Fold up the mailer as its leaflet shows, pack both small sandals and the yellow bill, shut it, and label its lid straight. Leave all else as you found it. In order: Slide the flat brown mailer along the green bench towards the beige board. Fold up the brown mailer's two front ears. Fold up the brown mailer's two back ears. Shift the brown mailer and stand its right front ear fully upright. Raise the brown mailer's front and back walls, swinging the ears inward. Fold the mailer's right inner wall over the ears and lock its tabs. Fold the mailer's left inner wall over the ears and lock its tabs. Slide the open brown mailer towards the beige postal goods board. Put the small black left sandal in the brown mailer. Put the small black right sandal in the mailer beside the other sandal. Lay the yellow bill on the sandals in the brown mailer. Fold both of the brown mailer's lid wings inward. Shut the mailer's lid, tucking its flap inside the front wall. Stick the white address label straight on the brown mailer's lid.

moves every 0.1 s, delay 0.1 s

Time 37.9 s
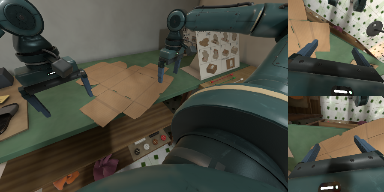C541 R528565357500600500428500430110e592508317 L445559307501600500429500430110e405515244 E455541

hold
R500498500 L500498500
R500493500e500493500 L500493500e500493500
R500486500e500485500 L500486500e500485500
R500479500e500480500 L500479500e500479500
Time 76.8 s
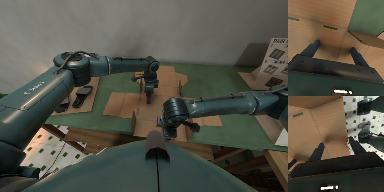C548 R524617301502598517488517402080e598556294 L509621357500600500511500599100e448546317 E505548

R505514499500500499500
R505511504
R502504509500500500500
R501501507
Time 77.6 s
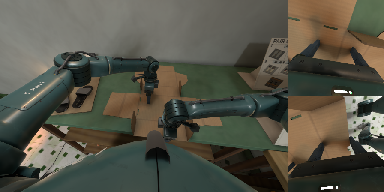C548 R526621302503599516488516402081e599558293 L509621357501600500511500599099e448546317 E505548

R500482507
R500479510501501500500
R500479512499501501500
R501479515498501501500
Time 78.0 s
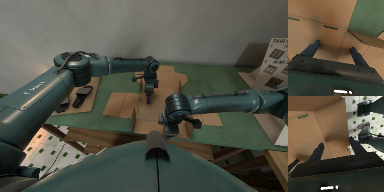C548 R526615303503599516488516402081e599554293 L509621357500600500511500599099e448546317 E505548

R501480518498501501495
R501483519497501501500
R501488519497501501483
R501495517496501501500
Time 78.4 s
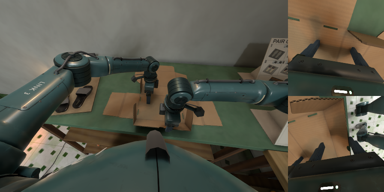C548 R527607307502599511488511401077e600550294 L509621357500600500511500599099e448546317 E505548

R502501514495501501480
R502506510495501501500
R501508507496500501481
R501508504
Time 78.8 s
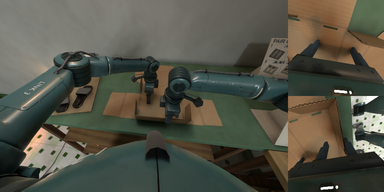C548 R527606313501600502487502401048e600550294 L509621357500600500511500599099e448546317 E505548

R501507501500500500481
R501505500
R500504499500501500483
R500503499
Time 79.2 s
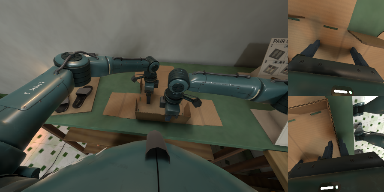C548 R527608313500600500488500401022e600551294 L509621357500600500511500599099e448546317 E505548

R500502500500500500488
R501501503501500499500
R501501502501500499500
R501501503
